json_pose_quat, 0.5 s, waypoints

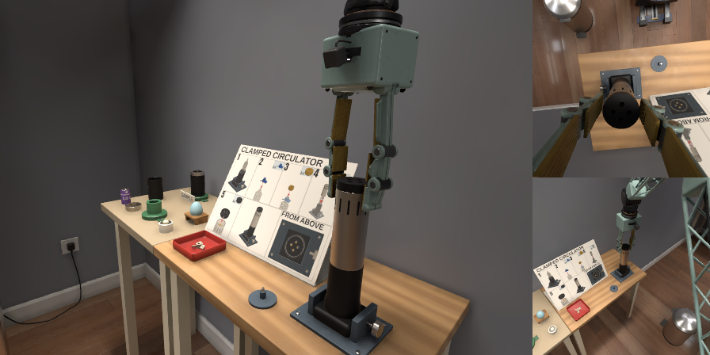R 757 -360 261, 0 0 -100, 24 97 0, 68. Camera 308 -610 395, 68 70 -23, 72 -69 3
{"arm": {"position": [0.757, -0.360, 0.261], "rotation": [0.002, 0.121, 0.993, -0.002], "gripper": 0.068}}

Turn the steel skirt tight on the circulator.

{"arm": {"position": [0.757, -0.359, 0.288], "rotation": [0.000, 0.121, 0.993, -0.001]}}
